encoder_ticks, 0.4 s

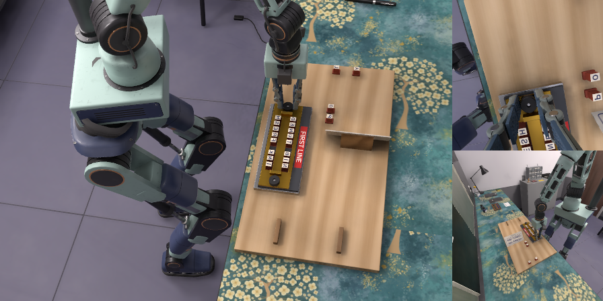R joints -18 30 -28 130 34 26 64, 388 -43 63, 0 1 -100, 98 -20 0, 24. Torso joints 325. Camera 319 -952 1270, -6 54 -84, 99 -5 -11
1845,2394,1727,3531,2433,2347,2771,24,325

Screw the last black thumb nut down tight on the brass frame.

1804,2406,1677,3532,2497,2358,2944,34,325
